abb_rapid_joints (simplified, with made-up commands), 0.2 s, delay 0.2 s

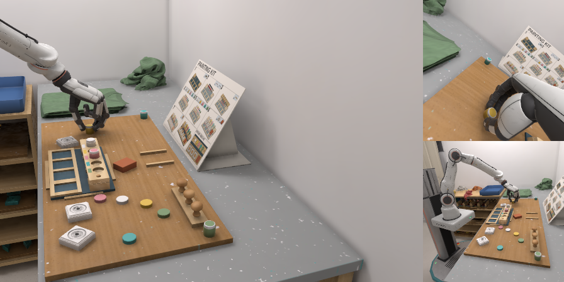R joints -50 17 108 -52 36 60, 507 436 845, 0 1 -100, 97 23 0, 23, tips 22 41 176, 34 85 178, 8 85 178, -14 57 85, -30 57 77. Torso joints 391. Base. Camera 733 -1030 1416, 14 91 -40, 99 -14 4
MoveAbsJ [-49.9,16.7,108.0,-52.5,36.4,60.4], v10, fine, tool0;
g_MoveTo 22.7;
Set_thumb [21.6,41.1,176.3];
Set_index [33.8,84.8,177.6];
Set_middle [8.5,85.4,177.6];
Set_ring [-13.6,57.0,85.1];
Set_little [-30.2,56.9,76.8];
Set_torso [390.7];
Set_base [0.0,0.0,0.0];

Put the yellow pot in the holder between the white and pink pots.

MoveAbsJ [-49.4,12.9,106.2,-48.0,41.0,52.0], v200, fine, tool0;
g_MoveTo 8.0;
Set_thumb [21.4,48.1,175.4];
Set_index [32.8,81.8,176.7];
Set_middle [8.7,81.4,176.7];
Set_ring [-14.2,59.5,80.8];
Set_little [-30.5,58.6,73.7];
Set_base [-0.1,-0.1,0.0];
